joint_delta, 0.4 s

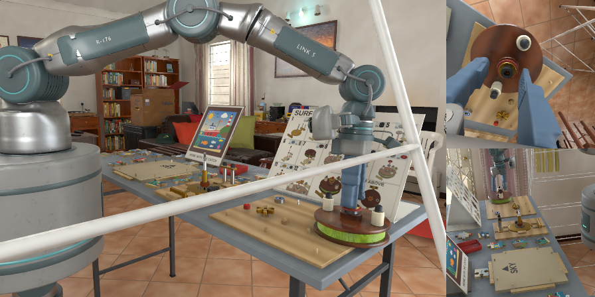R joints 42 66 52 -5 64 -150, 558 -503 887, -8 -2 -100, -94 -34 9, 57. Torso joints 226. Base. Camera -56 -884 1111, 58 80 -16, 81 -59 1

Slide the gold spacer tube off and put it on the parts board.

R478408630502462538470 B500500500
